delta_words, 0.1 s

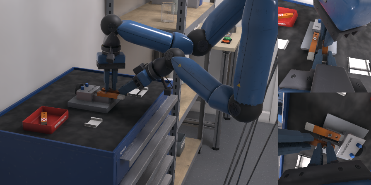R -83 569 1552, 0 100 0, -98 0 -22, 16. L -33 575 1535, -75 62 25, 32 0 95, 17. Base. Camera 639, 1 35 93, 100 -4 0

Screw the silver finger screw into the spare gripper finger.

R right 0 ccw 27 L right 0 tipaway 0 close 17 B500500500
